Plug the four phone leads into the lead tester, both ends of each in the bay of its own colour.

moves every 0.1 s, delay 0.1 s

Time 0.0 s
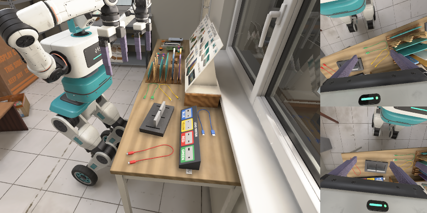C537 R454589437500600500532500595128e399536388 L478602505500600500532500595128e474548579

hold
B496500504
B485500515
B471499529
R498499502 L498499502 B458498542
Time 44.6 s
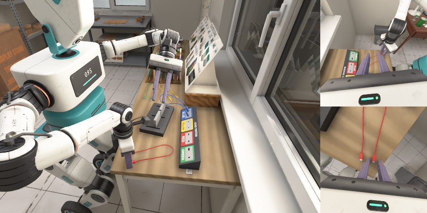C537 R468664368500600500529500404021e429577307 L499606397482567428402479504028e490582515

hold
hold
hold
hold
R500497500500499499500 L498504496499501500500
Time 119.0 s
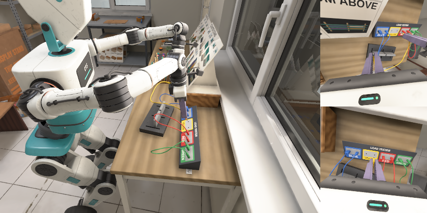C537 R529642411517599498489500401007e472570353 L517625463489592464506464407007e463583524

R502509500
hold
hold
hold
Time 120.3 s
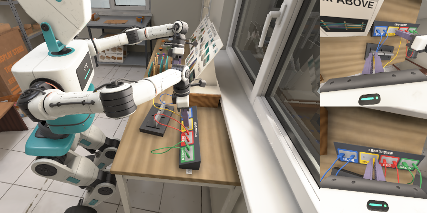C537 R531650411518598498489500401007e473574354 L517624462489592463506464407007e463582524

R505513499500500500500
R504510499
hold
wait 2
R502505500
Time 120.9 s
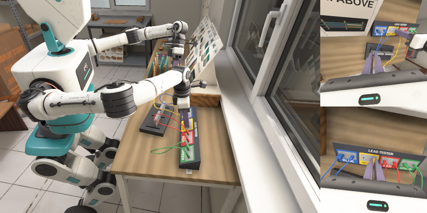C537 R532650411517598498489500401007e473574354 L517624462489592463506464407007e463582524

R500502500500500500514
R500501500
hold
hold
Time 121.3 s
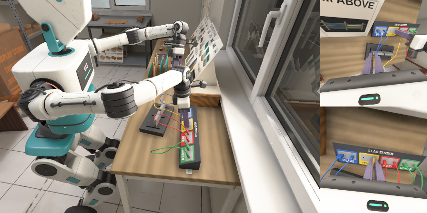C537 R532650411517598498489500401017e473574354 L517624462488592463506464407007e463582524

hold
hold
R500498500 L500500499
R497493501 L499500496499499501500
R494486502499500499500 L497500491498499502500
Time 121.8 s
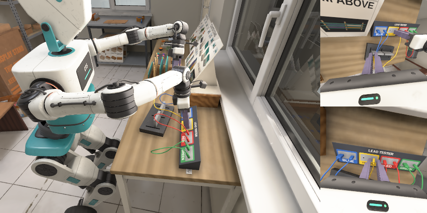C537 R531650411517598498489500401021e473574354 L517624462488592463507464407007e463582524

R489474504497498495500e493479497 L495500485496499503500
R484465506496495492500 L494499480495498505500
R482459509496495492500 L493499477494497505500
R482458511496495492504 L493500476494497505500
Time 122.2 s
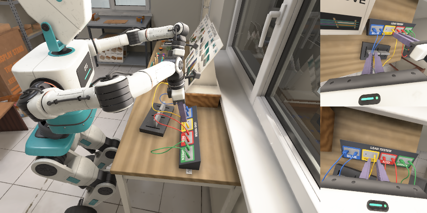C537 R526637413526596495494497400021e469563352 L515624454484589457512459410007e464584521

R481458513495495491500 L492500476493498505500
R480459514495495491500 L492499476493497506500
R478460515495495490500 L492499474493497506500
R477462515494494490500 L492500472493497506500
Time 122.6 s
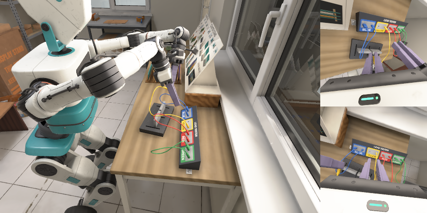C537 R517618419541591491500490401025e464552355 L511623443479583448519451415007e465588518

R476469514494493489500e485473512 L490500469492497507500e502507493
R476478512494493487500e485476510 L490499467491496507500
R477495506493493487500 L490499467491496507500
R480510500494494489500 L491500469492497507500
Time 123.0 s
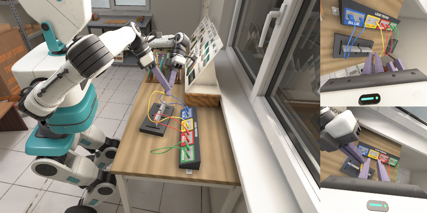C537 R506606424559580488508480402025e458542359 L507623429474573437529444423007e467592515

R487516497496496493500 L493500478494498506500
R492514497 L496500487496498503500
R496509498 L499499494498499501500
hold
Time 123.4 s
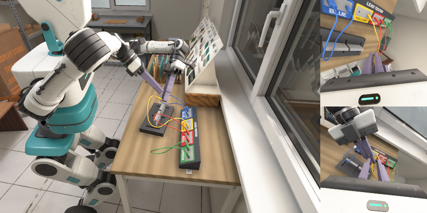C537 R501613423566574487511474404025e458542360 L504623420471566430535440428007e467595513

hold
hold
hold
R499503499
R497507497500500499500
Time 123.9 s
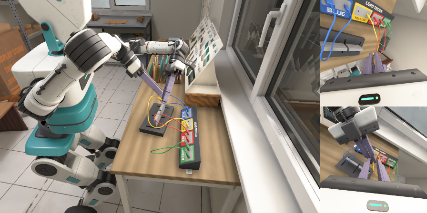C537 R501613423566574487511474404025e458542360 L504623420471566430535440428007e467595513

R497513496501499498500
R498517495
R500514495500499499500
R501509497
